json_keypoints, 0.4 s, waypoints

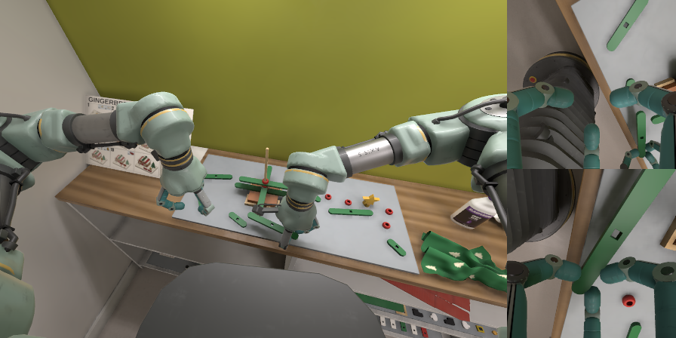R 376 -62 45, 0 0 -100, 92 -39 0, 22, tips 0 -21 131, 15 10 131, -15 10 131. L 379 185 139, 0 0 -100, 100 -6 0, 42, tips 0 29 133, 25 -14 133, -25 -14 132. Base. Camera 106 9 567, 69 7 -72, 11 -99 0
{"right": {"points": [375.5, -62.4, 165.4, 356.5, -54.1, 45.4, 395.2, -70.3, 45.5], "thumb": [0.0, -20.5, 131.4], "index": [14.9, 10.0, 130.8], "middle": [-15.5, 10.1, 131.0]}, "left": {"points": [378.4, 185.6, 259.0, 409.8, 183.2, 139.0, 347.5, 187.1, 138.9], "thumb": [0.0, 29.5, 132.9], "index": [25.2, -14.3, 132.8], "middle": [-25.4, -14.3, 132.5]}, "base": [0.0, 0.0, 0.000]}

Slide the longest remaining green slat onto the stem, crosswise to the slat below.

{"right": {"points": [396.9, -86.8, 275.4, 390.7, -79.3, 155.0, 407.2, -100.6, 155.9], "thumb": [0.0, -15.6, 129.4], "index": [12.0, 5.6, 128.6], "middle": [-12.5, 5.1, 127.8]}, "left": {"points": [378.3, 186.2, 259.3, 409.6, 183.8, 139.3, 347.5, 187.7, 139.2], "thumb": [0.0, 29.9, 132.8], "index": [25.2, -14.2, 132.9], "middle": [-25.8, -14.6, 132.6]}}
